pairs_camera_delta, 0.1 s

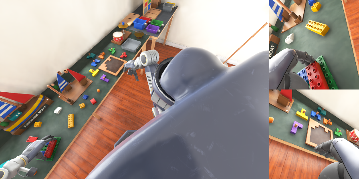R -25 -100 661, 0 50 86, -73 -59 34, 96, tips 15 -12 123, 21 106 124, 4 106 125, -13 107 122, -28 104 102. L -526 362 598, -4 52 86, -3 86 -52, 90, tips 13 8 124, 24 -97 126, 7 -97 125, -10 -43 56, -22 -41 51. Base. Camera 725, 0 -50 -87

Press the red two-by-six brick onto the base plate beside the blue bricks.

R: position x=-3 y=-1 z=+1 rotation rx=+0.0 ry=+0.1 rz=-0.1 | L: position x=-1 y=+1 z=+1 rotation rx=-0.1 ry=+0.4 rz=+0.0 grip=-14 thumb thumb_x=+1 thumb_y=-12 thumb_z=+2 index index_x=+0 index_y=+6 index_z=+1 middle middle_x=+0 middle_y=+5 middle_z=+0 ring ring_x=+0 ring_y=+0 ring_z=+0 little little_x=+1 little_y=+0 little_z=+1 | base forward=+0 left=+0 turn_left=+0.0
